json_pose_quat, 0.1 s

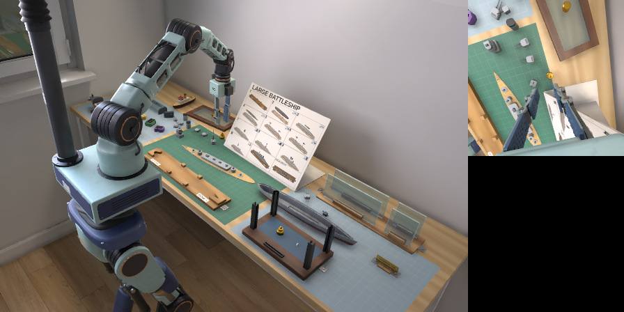R 620 214 113, 0 -1 -100, 100 -1 0, 36. Base. Camera -414 -934 936, 58 60 -55, 73 -68 4
{"arm": {"position": [0.620, 0.214, 0.113], "rotation": [0.002, 0.710, 0.704, -0.002], "gripper": 0.036}, "base": [0.000, 0.000, 0.000]}

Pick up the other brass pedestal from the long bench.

{"arm": {"position": [0.636, 0.229, 0.084], "rotation": [-0.001, 0.617, 0.787, -0.006]}}
